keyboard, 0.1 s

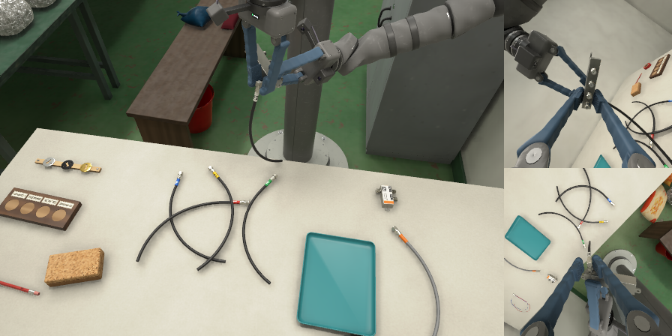R 2 455 573, -7 100 -7, -65 0 76, 18. L 27 467 608, -73 -25 -63, -46 87 19, 16. Camera 753, -3 78 62, 100 4 0

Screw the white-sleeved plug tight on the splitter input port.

R> i1 l1 L> d1 r1 i4 e1 j3 x16
